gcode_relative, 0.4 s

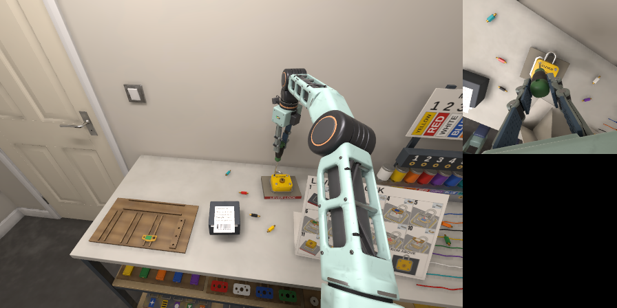R 722 32 247, 3 1 -100, 71 -70 2, 31. Base. Camera 4 146 773, 77 10 -63, 13 -99 0

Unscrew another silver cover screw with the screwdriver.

G91 G1 X0.0 Y0.0 Z0.0 A-1.6 B0.3 C46.2 S0.4
